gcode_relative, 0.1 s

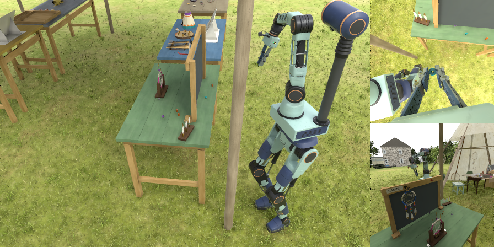R 48 -380 477, 33 -2 -94, -4 -100 1, 21. Base. Camera 950 1181 1360, -18 -76 -62, -96 26 -5

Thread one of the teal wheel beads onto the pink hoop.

G91 G1 X0.0 Y0.0 Z0.0 A0.0 B0.0 C0.0 S15.0
M100 (base) -0.1 -6.2 0.9
